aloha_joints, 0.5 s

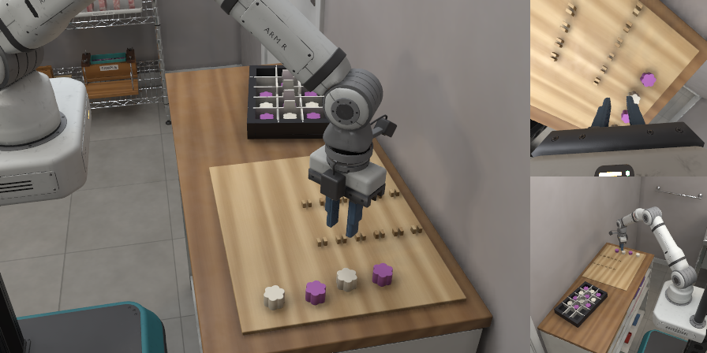R joints 34 49 80 0 51 -71, 587 -360 99, 0 1 -100, 60 -80 -1, 28. Torso joints 544. Base. Camera 325 -1080 723, 15 80 -57, 98 -19 -1
[0.601, 0.862, 1.390, 0.004, 0.895, -1.244, 0.25, 0.544, 0.000, 0.000, 0.000]

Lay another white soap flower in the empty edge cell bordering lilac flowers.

[0.660, 0.945, 1.277, 0.000, 0.919, -1.299, 0.25, 0.544, 0.000, 0.000, 0.000]
